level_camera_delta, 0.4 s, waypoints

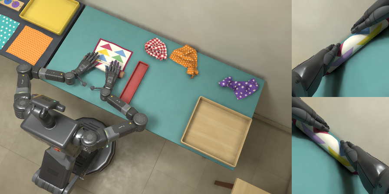R -231 1630 644, 11 86 50, 19 -51 84, 30, tips 55 104 74, 27 143 97, 4 154 102, -17 145 98, -40 123 85. L -379 1634 714, 32 85 41, -51 52 -69, 29, tips 56 -104 74, 27 -143 96, 4 -153 102, -18 -145 98, -40 -123 85. Base. Camera 1626, 1 96 28, 100 -1 0

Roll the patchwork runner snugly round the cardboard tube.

R506501513500501500499t500500500i500500500m500499500r500499501l500500500 L505502513499499501501t500500500i500500500m500500500r500501500l500500501 B500500500
